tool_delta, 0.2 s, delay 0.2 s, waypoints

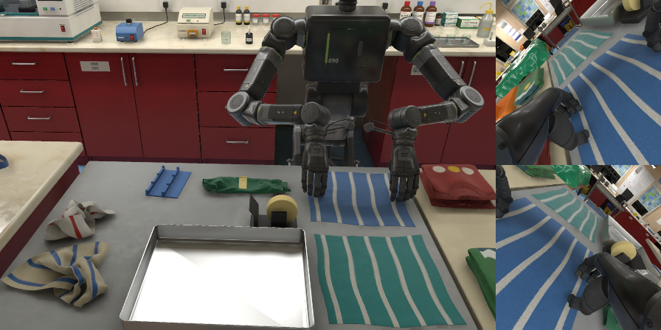R 211 704 1058, 0 100 -3, -6 -3 -100, 39, tips 15 21 124, 21 74 125, 4 76 125, -13 74 121, -28 76 109. L 430 704 1035, 0 100 -3, 16 3 99, 41, tips 15 -20 124, 21 -74 125, 4 -77 125, -12 -74 122, -28 -76 109. Base. Camera 1520, 0 51 86, 100 0 0

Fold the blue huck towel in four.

R499500504500500500493t500507499i500496500m500497500r500496500l500496500 L499500504501500501493t501493500i500504500m500503500r500503500l500503500 B500499500
